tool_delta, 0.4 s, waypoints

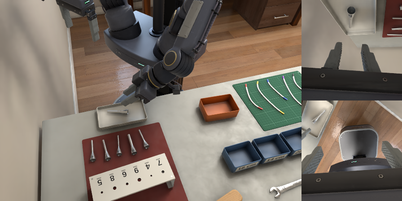R -213 415 642, 0 100 0, -79 0 61, 110. L -82 596 524, -71 70 5, -7 0 -100, 36. Camera 1493, 0 76 65, 100 0 0

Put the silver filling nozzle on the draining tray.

R500500500500500500500 L478500479500500500524
